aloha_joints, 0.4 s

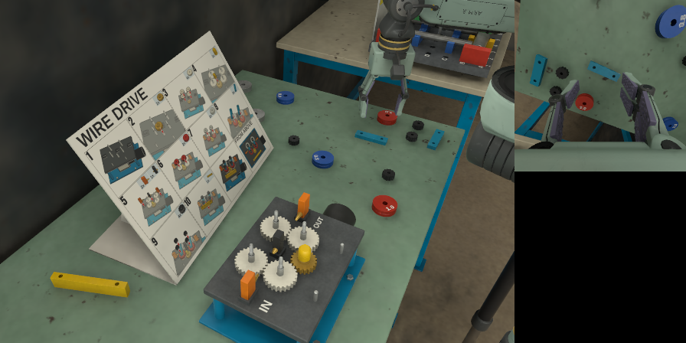R joints 106 99 -72 132 -70 97 -87, 489 -203 908, 0 1 -100, 90 44 0, 69. Torso joints 613. Base. Camera 299 706 1467, 38 -66 -65, -87 -49 0
[1.848, 1.731, -1.255, 2.309, -1.227, 1.687, -1.519, 0.57, 0.613, 0.000, 0.000, 0.000]

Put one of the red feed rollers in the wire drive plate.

[1.925, 1.659, -1.352, 2.162, -1.370, 1.699, -1.850, 0.57, 0.613, 0.000, 0.000, 0.000]
